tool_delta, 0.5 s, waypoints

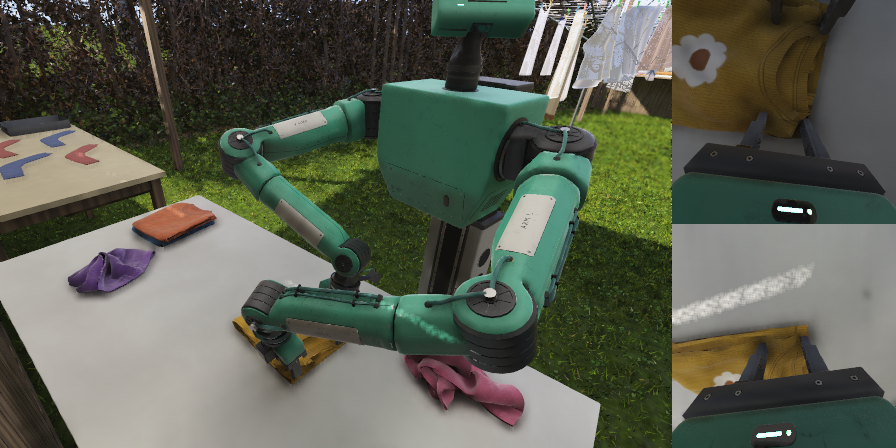R 7 642 604, -19 98 -11, 69 5 -72, 49. L -88 642 510, 12 98 19, 69 6 -72, 50. Base. Camera 1461, 1 49 87, 100 -3 0

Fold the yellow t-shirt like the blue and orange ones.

R500494504500500500487 L500494504500500500482 B500500500
